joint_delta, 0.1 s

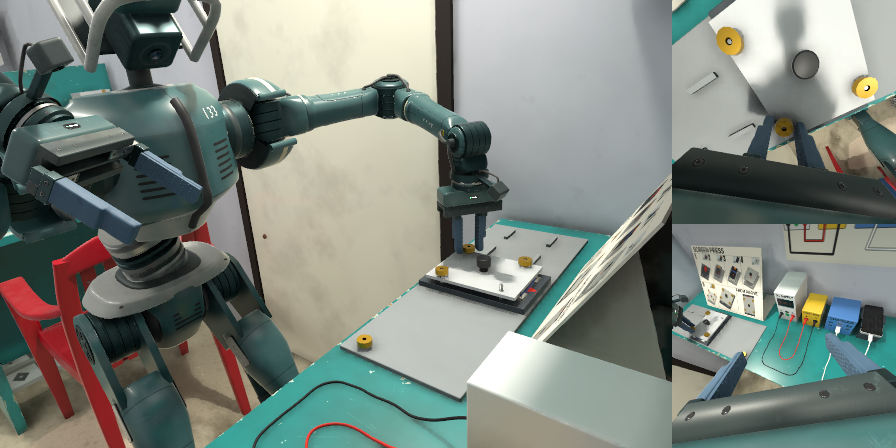R joints 55 62 -15 141 -101 87 33, 395 -195 1112, 70 40 -59, 52 -85 4, 110. L joints 98 70 -109 101 -89 78 -12, 437 379 854, 0 0 -100, -67 -74 0, 30. Torso joints 337. Base. Camera 810 -392 1234, -64 68 -35, 75 65 -10

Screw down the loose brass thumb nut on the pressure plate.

R503499499499501502500500 L516499482500506495798500 B500500500
